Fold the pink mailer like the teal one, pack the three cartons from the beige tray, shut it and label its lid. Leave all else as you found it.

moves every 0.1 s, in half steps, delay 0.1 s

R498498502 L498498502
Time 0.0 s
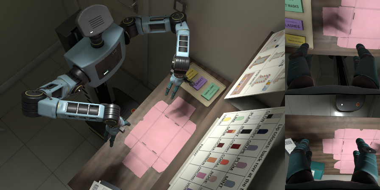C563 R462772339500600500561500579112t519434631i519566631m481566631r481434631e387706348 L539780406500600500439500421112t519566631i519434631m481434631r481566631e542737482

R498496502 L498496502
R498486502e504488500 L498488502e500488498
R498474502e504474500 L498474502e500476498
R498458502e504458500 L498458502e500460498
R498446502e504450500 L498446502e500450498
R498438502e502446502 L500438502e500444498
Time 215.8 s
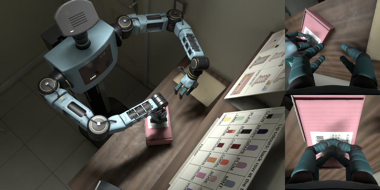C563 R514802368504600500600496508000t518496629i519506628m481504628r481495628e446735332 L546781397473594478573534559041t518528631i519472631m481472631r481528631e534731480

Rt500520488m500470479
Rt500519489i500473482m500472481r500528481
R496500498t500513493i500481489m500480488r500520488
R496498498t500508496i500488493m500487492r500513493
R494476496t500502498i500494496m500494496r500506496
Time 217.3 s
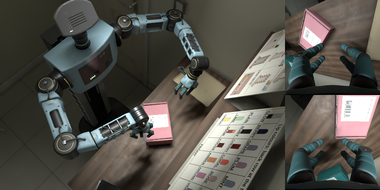C563 R488781337505600500600495508044t518470631i519530631m481530631r481470631e415724308 L546781397473594478573535559041t518528631i519472631m481472631r481528631e534731480

R426474421i500499500m500499500r500501500
R450482447t500501500m500499500
Rt500501500i500499500m500498500r500501500
Rt500501500i500499500
Rm500499500
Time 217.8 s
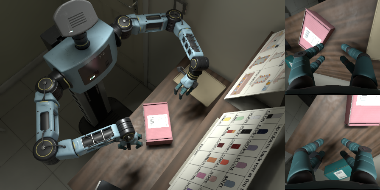C563 R478778326504600500600496508042t518471631i519529631m481529631r481471631e403723305 L546780396473594479573534559041t518528631i519472631m481472631r481528631e534732480

hold
hold
hold
hold
hold
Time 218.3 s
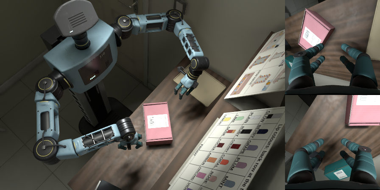C563 R478778326504600500600496508041t518472631i519529631m481528631r481471631e403723305 L546781397473594479573534559041t518528631i519472631m481472631r481528631e534731480

hold
hold
hold
hold
hold
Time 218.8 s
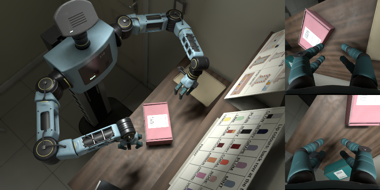C563 R478778326503600500600497508041t518472631i519529631m481528631r481471631e403723305 L546781397473594479573534559041t518528631i519472631m481472631r481528631e534731480

done
